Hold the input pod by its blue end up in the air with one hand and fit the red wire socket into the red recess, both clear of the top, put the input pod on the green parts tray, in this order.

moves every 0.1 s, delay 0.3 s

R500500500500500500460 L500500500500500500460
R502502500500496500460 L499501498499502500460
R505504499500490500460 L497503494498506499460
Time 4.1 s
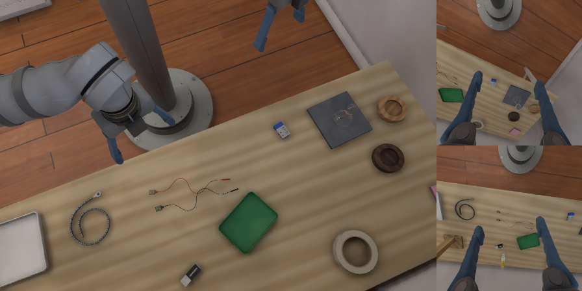C571 R452662310500600500577500564124e370610303 L531666384500600500577500564124e550616464

R510509499500480500500 L494508487496513497500
R515514498500470500500 L490512479494521495460
R519518498500462500460 L487515473492527493460
R521519497500458500460 L485517469491531492460e490537484
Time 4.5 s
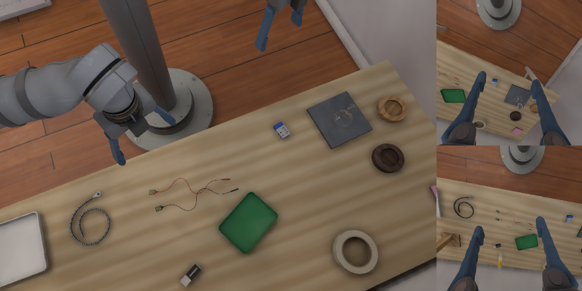C571 R453663309500600500572500569119e370610303 L531666383501600499579500561095e550616464

R521519497500456500460 L484518467490533490476
R521519496499456499476 L484519466490533489500
R522519497500456499500 L484518466491533488500
R522520498500456499500e522528505 L483518465492533487500
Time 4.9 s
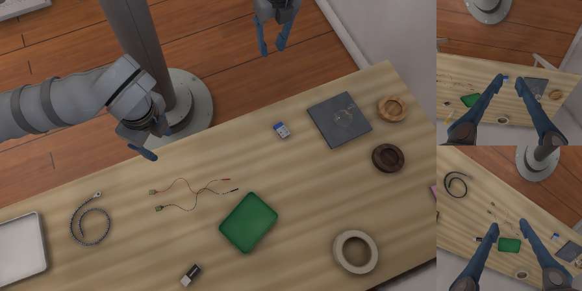C571 R460669308499600501530500595029e378617302 L526672372507599487596497529026e547628457

R522520497499456500500e522528506 L484518465492533485500
R521520497499456500500e522528507 L484519466493532484500
R521519497499457499500e522527508 L484518466493532483500
R522519497500457499500 L483518466494531482500
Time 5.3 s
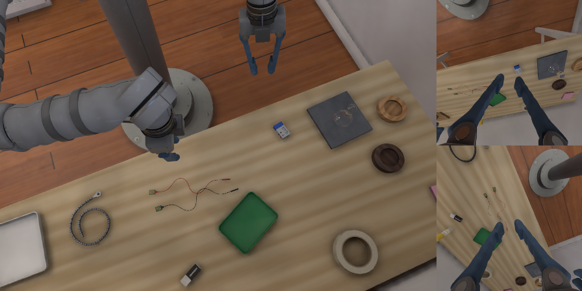C571 R467675308500600501485499599026e384623303 L521677362513596475599486496026e543638453

R522520497500456499500 L483518466494531481500
R522520497499456500500 L483518466494530480500
R521520497499456500500 L484518466495530478500
R521519498499456499500 L483518466496529477500
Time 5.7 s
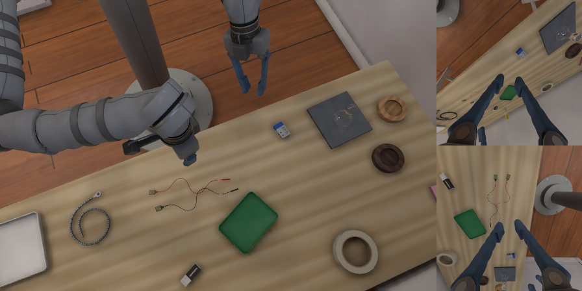C571 R474681306500600501439499579026e391633306 L516684350519591463586466462026e536649448

R521519497499456499500e522527516 L484518467497529476500
R521519497499456499500 L483518467497528476500
R522520498499456500500 L484518467497527475500
R521520497499456500500 L483518466498526475500
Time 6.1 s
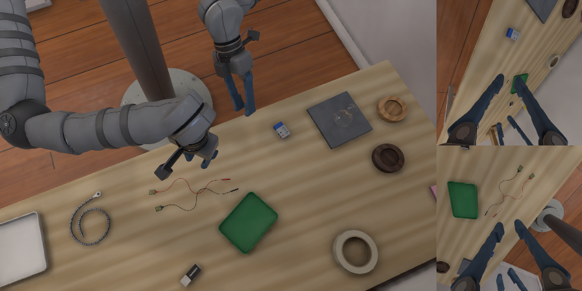C571 R481688306500600501408500538026e399640310 L510690339526583451558446439026e530655444

R522520497500456500500 L484519466499525474500
R521520497500456499500 L484519466499525473500
R521520497499456499500 L483520467500524472500
R520521498499456499500e522516520 L484520467500523471500
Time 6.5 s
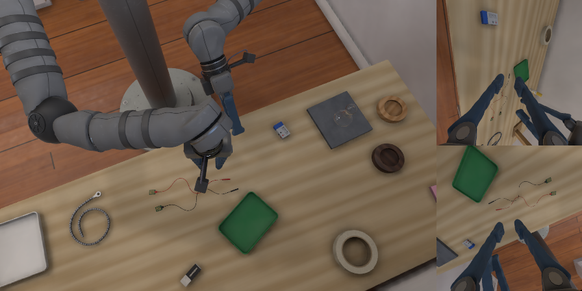C571 R488695305499600500401500488026e407648315 L504696328532573440518433428026e526657439

R520522498499456499500 L483522467502522470500
R519523498499456499500 L484524466502522470500
R518525498499456499500 L483526466504521470500
R517526498499456499500 L484528466505520470500
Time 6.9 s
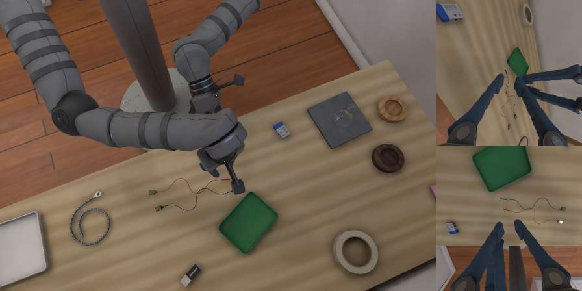C571 R495702304499600501420500440026e415654321 L499703316536563431476434428026e522655432

R515529498499456499500 L485529469506518472500
R512531497499457499500 L487528472506515475500
R509530498499462499500 L490524478505512481500
R507526498500469499500 L493519485504508486500
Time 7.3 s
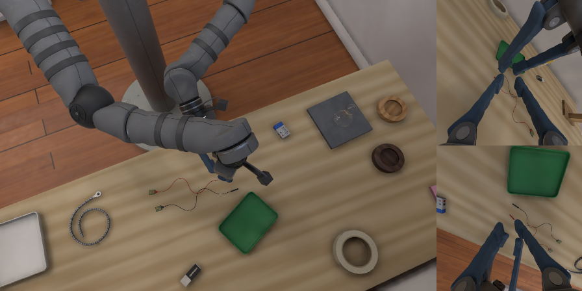C571 R501710303499600501460500409026e422657327 L493711305539553425439453436026e513654422

R504518499500480499500 L497513491503505492500
R502509499499489499500
hold
hold
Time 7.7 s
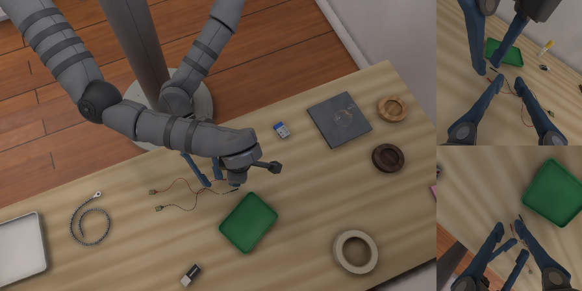C571 R504721302499600501503501400026e426658331 L489720297540548422422473443026e501654413

R500500500500500500500
hold
hold
R500501500500500500488 L501500500500500500490
R498504501 L504503502
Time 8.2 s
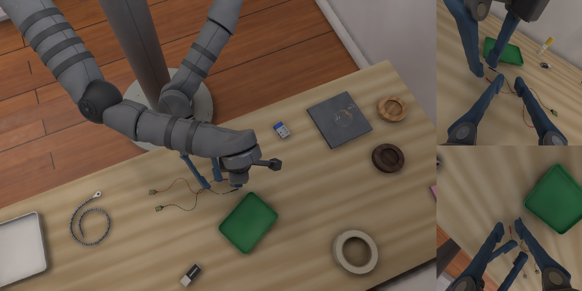C571 R505722302500600500507500400026e426658331 L489720297540548422421474444026e501653413

R495508501 L507506504e504498501
R494512501500501500500 L509510505e503500502
R495515500 L508511504
R497515500 L506512502
R499513500 L503510501
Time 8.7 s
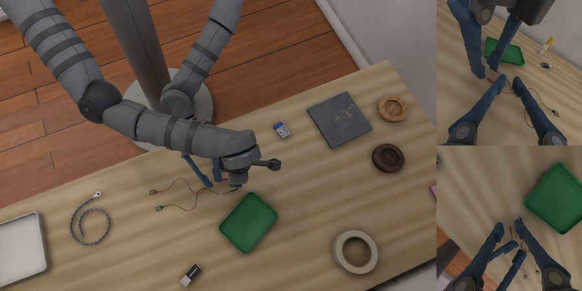C571 R504723302500600500507500400024e425659331 L490721297540548422422474444016e502653413

L501506500
hold
R500502500
hold
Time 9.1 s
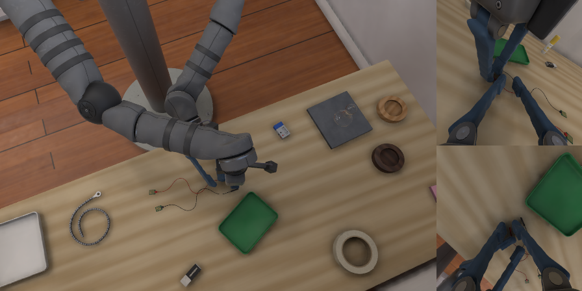C571 R503727303500600500506500400014e424660331 L492725298540548422421474444016e502654414

hold
hold
hold
hold
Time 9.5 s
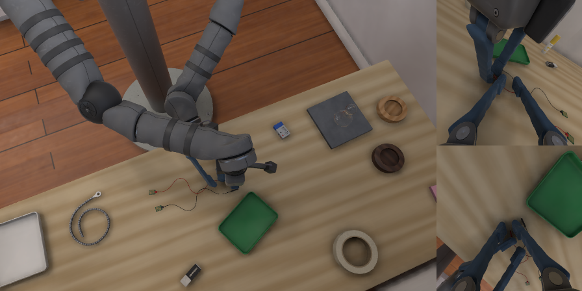C571 R503728303500600500506500400014e424661332 L492725298540548422421474444016e501654414

hold
hold
hold
hold
